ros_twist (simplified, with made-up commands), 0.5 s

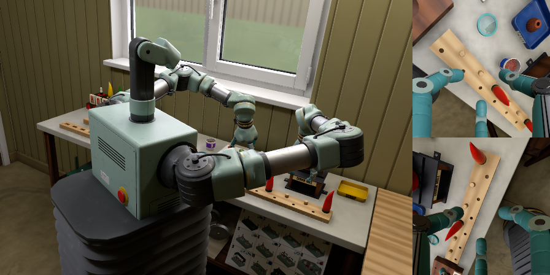R 600 -168 197, 25 4 -97, -96 -14 -25, 59, tips 0 -37 146, 32 19 147, -33 19 147. L 588 98 158, 27 4 -96, 95 14 27, 59, tips 0 38 147, 32 -18 146, -32 -19 147. Base. Camera -406 -722 809, 62 67 -42, 76 -65 7

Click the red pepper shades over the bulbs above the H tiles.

right_twist: {linear: {x: 0.155, y: -0.105, z: -0.067}, angular: {x: 0.00, y: -0.02, z: 0.25}}
right_gripper: {position: 0.059}
right_thumb: {thumb_x: 0.000, thumb_y: 0.000, thumb_z: 0.000}
right_index: {index_x: 0.000, index_y: 0.000, index_z: 0.000}
right_middle: {middle_x: 0.000, middle_y: 0.000, middle_z: 0.000}
left_twist: {linear: {x: 0.062, y: -0.160, z: -0.006}, angular: {x: 0.00, y: -0.02, z: 0.25}}
left_gripper: {position: 0.059}
left_thumb: {thumb_x: 0.000, thumb_y: 0.000, thumb_z: 0.000}
left_index: {index_x: 0.000, index_y: 0.000, index_z: 0.000}
left_middle: {middle_x: 0.000, middle_y: 0.000, middle_z: 0.000}
cmd_vel: {linear: {x: 0.000, y: 0.000}, angular: {z: 0.000}}
